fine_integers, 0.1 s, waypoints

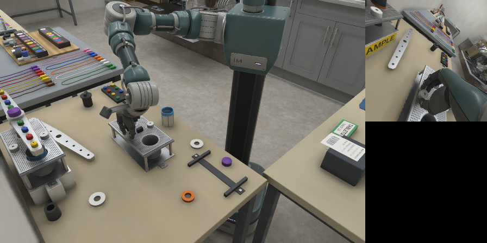R 505 -270 891, -1 0 -100, -50 -87 1, 19, tips 15 29 124, 24 63 125, 6 64 125, -10 43 56, -22 42 51. Base. Camera 1062 175 1458, -73 -33 -60, -40 91 -1
50470,-26952,89119,30293,-8136,-189,1929,1467,2936,12411,2438,6293,12529,598,6437,12502,-984,4293,5575,-2174,4197,5066,0,0,0

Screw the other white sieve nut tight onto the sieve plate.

50447,-26957,89611,30920,-5245,-193,1963,1428,2915,12410,2415,6316,12549,597,6461,12507,-996,4319,5563,-2137,4197,5060,25,10,1
